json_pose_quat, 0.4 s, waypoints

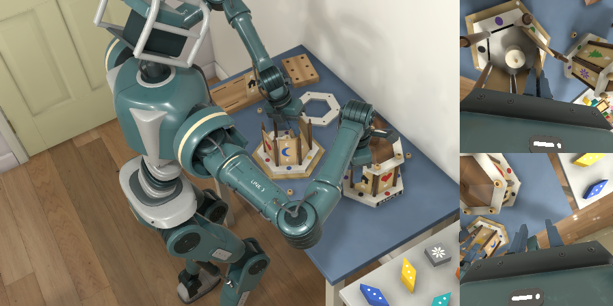R 340 -412 242, 0 0 -100, -42 -91 0, 36. L 369 -114 129, 17 -24 -95, 41 -86 29, 4. Base. Camera -323 -1111 1413, 28 61 -74, 84 -53 -12
{"right": {"position": [0.340, -0.412, 0.242], "rotation": [0.000, 0.977, -0.214, 0.001], "gripper": 0.036}, "left": {"position": [0.369, -0.114, 0.129], "rotation": [0.139, 0.964, 0.220, 0.058], "gripper": 0.004}, "base": [0.000, 0.000, 0.000]}

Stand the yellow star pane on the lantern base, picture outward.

{"left": {"position": [0.368, -0.113, 0.122], "gripper": 0.000}}
